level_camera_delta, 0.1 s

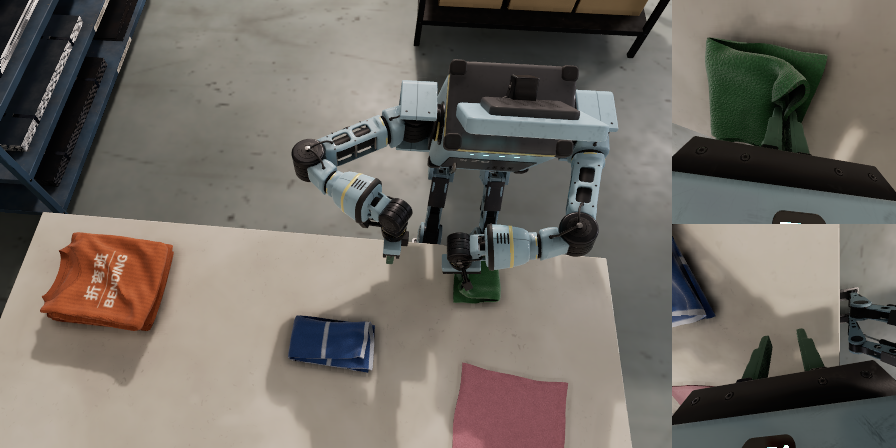R 122 1458 644, -1 100 -9, 10 9 99, 36. L 355 1568 614, 23 97 -2, -97 23 10, 7. Base. Camera 2418, -2 89 46, 100 3 0

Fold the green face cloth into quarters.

R500500500 L494496501500500500512 B500500500
